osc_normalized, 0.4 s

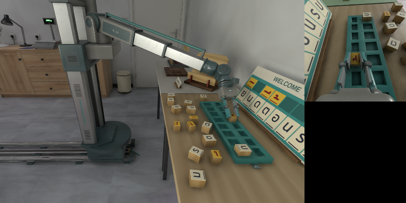R 759 -607 49, -1 -80 -60, -100 1 0, 25. Base. Camera 372 -1203 421, 3 89 -46, 100 -3 1

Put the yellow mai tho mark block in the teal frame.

[0.000, -0.003, -0.007, -0.005, 0.016, -0.013, 0.27, 0.000, 0.000, 0.000]
